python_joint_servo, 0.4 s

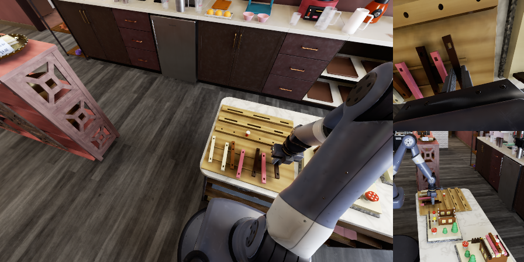R joints 10 41 106 0 32 -20, 427 -63 61, 0 0 -100, 17 -99 0, 16. Torso joints 537. Base. Camera 9 180 751, 53 21 -82, 37 -93 0
arm.servo_j([0.172, 0.722, 1.858, 0.006, 0.562, -0.346])
arm.gripper.move(0.016)
torso.move(0.537)
base.move(0.000, 0.000, 0.000)

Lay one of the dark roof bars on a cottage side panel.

arm.servo_j([0.314, 0.601, 1.728, 0.006, 0.812, -0.439])
arm.gripper.move(0.012)
